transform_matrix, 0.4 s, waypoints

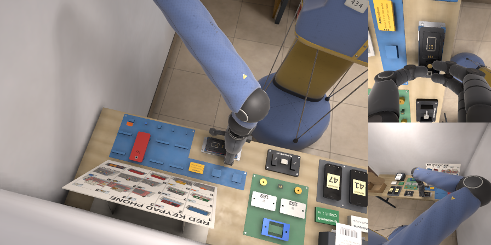R 672 -223 38, -2 0 -100, -98 -22 2, 8, tips 0 -16 159, 15 15 160, -15 14 159. Base. Camera 1007 -214 1012, -33 -20 -92, -46 89 -3
matrix: 0.220 -0.975 -0.024 0.672 -0.975 -0.220 -0.004 -0.223 -0.001 0.025 -1.000 0.038; gripper: 0.008; thumb: 0.000 -0.016 0.159; index: 0.015 0.015 0.160; middle: -0.015 0.014 0.159
base: 0.000 0.000 0.000

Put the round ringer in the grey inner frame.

matrix: 0.220 -0.975 -0.025 0.672 -0.976 -0.220 -0.004 -0.222 -0.002 0.025 -1.000 0.033; gripper: 0.006; thumb: 0.000 -0.014 0.158; index: 0.015 0.013 0.160
